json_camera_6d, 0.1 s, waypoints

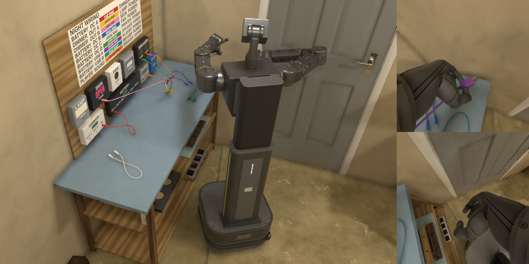R 353 -367 2302, -70 40 59, 71 23 67, 12, tips 14 22 91, 14 57 92, 5 36 62, -8 34 55, -18 33 50. L 138 -540 2470, 32 62 71, 44 57 -69, 5, tips 16 -26 91, 15 -51 92, 5 -37 53, -8 -36 47, -18 -35 43. Base. Camera 2120, 3 -77 -64
{"right": {"position": [0.353, -0.367, 2.302], "rotation": [-0.136, -0.885, 0.444, 0.705, 0.228, 0.671], "gripper": 0.012, "thumb": [0.014, 0.022, 0.091], "index": [0.014, 0.057, 0.092], "middle": [0.005, 0.036, 0.062], "ring": [-0.008, 0.034, 0.055], "little": [-0.018, 0.033, 0.050]}, "left": {"position": [0.138, -0.540, 2.470], "rotation": [0.840, -0.534, 0.094, 0.440, 0.570, -0.694], "gripper": 0.005, "thumb": [0.016, -0.026, 0.091], "index": [0.015, -0.051, 0.092], "middle": [0.005, -0.037, 0.053], "ring": [-0.008, -0.036, 0.047], "little": [-0.018, -0.035, 0.043]}, "base": [0.000, 0.000, 0.000]}

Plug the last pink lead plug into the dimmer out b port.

{"right": {"position": [0.352, -0.367, 2.302], "rotation": [-0.137, -0.886, 0.444, 0.705, 0.228, 0.671], "gripper": 0.012, "thumb": [0.014, 0.022, 0.091], "index": [0.014, 0.057, 0.092], "middle": [0.005, 0.036, 0.062], "ring": [-0.009, 0.034, 0.055], "little": [-0.018, 0.033, 0.049]}, "left": {"position": [0.144, -0.540, 2.471], "rotation": [0.841, -0.533, 0.094, 0.439, 0.570, -0.695], "gripper": 0.000, "thumb": [0.018, -0.049, 0.075], "index": [0.020, -0.028, 0.073], "middle": [0.005, -0.037, 0.053], "ring": [-0.008, -0.035, 0.047], "little": [-0.018, -0.035, 0.043]}, "base": [0.000, 0.000, 0.000]}
